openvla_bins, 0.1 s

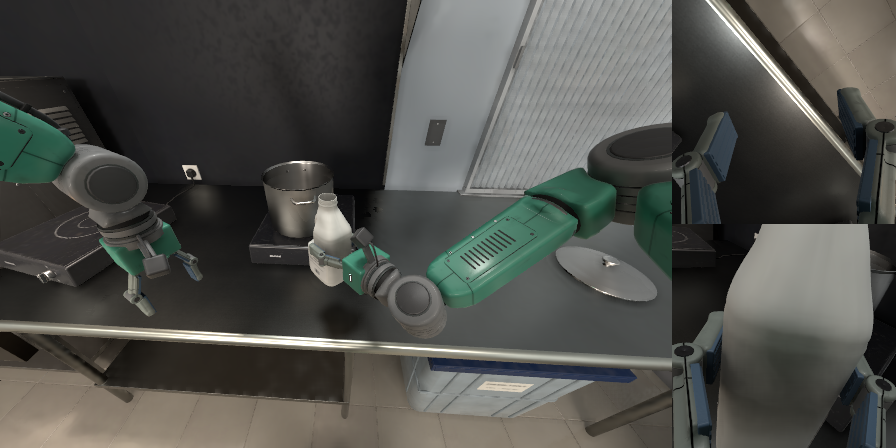R -12 38 478, -60 -38 70, 80 -35 49, 70. L -294 120 405, 0 82 58, -49 50 -71, 72. Base. Camera 485, 0 -81 -58

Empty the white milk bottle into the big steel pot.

130 128 128 128 128 128 133 130 128 128 128 128 128 157 128 131 127
